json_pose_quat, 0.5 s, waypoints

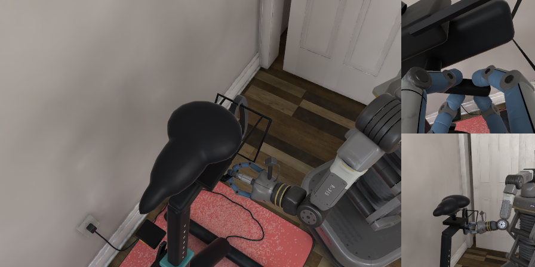R 547 -118 833, 49 -84 -22, -42 0 -91, 21, tips 0 -17 122, 15 0 122, 0 17 123, -14 0 123. Camera 732 273 1750, -15 -51 -85, -89 44 -10
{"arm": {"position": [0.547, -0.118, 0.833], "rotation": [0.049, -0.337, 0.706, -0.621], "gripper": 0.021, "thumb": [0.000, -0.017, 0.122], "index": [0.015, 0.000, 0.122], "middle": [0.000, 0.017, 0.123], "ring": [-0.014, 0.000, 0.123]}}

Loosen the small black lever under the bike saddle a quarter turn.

{"arm": {"position": [0.542, -0.120, 0.848], "rotation": [-0.094, -0.436, 0.646, -0.619], "gripper": 0.006, "thumb": [0.000, 0.005, 0.108], "index": [-0.015, 0.002, 0.100], "middle": [-0.001, -0.018, 0.095], "ring": [0.019, 0.002, 0.097]}}
